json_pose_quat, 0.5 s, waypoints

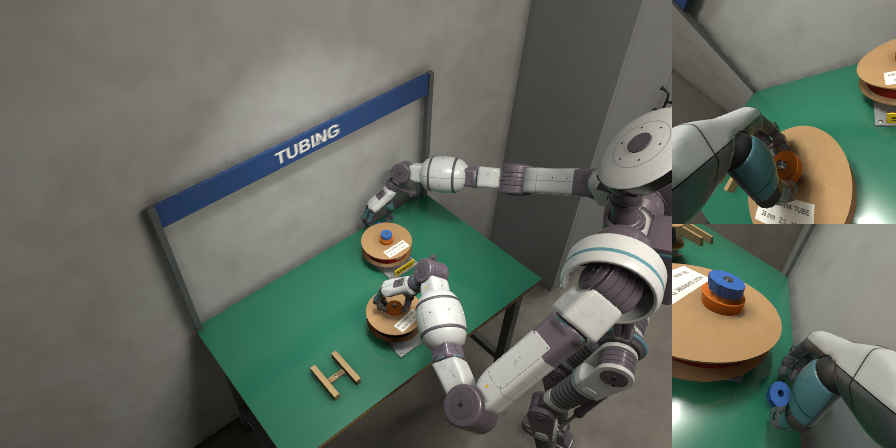R 895 -221 38, -1 0 -100, 65 76 0, 55, tips 22 20 153, 34 96 154, 9 96 154. L 619 202 124, 1 2 -100, -95 -32 -1, 47, tips 21 -24 153, 34 -91 154, 8 -90 154. Base. Camera 90 1299 1746, 40 -59 -70, -86 -50 -7
{"right": {"position": [0.895, -0.221, 0.038], "rotation": [0.004, -0.345, -0.938, 0.001], "gripper": 0.055, "thumb": [0.022, 0.020, 0.153], "index": [0.034, 0.096, 0.154], "middle": [0.009, 0.096, 0.154]}, "left": {"position": [0.619, 0.202, 0.124], "rotation": [0.009, -0.813, 0.582, 0.002], "gripper": 0.047, "thumb": [0.021, -0.024, 0.153], "index": [0.034, -0.091, 0.154], "middle": [0.008, -0.090, 0.154]}, "base": [0.000, 0.000, 0.000]}

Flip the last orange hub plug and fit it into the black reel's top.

{"right": {"position": [0.895, -0.221, 0.024], "rotation": [0.001, -0.346, -0.938, -0.001], "gripper": 0.053, "thumb": [0.022, 0.021, 0.153], "index": [0.034, 0.095, 0.154], "middle": [0.009, 0.094, 0.154]}, "left": {"position": [0.619, 0.202, 0.116], "rotation": [0.006, -0.814, 0.581, -0.003], "gripper": 0.032, "thumb": [0.022, -0.045, 0.149], "index": [0.032, -0.080, 0.152], "middle": [0.008, -0.081, 0.152]}}
